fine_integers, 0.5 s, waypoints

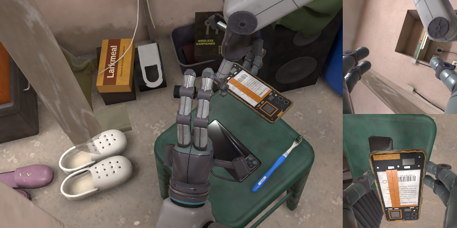R 396 -510 604, -6 14 -99, -22 -97 -12, 70, tips 0 -45 145, 12 42 147, -12 42 147. L 368 -327 858, 27 -74 62, 21 -58 -79, 90, tips 0 55 145, 12 -53 146, -12 -52 147. Camera 202 -67 1322, 33 -36 -87, -84 -53 -10
39577,-51030,60379,-29917,3210,1061,6970,0,-4490,14545,1152,4178,14655,-1151,4202,14663,36811,-32748,85832,-2113,12367,-25320,9016,0,5474,14517,1151,-5274,14639,-1151,-5231,14684

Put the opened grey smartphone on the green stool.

38924,-53608,50204,-31038,5004,112,5476,0,-1704,14050,1151,1899,14273,-1152,1820,14258,36799,-32742,85842,-2110,12358,-25324,9023,0,5441,14520,1152,-5273,14634,-1151,-5270,14680
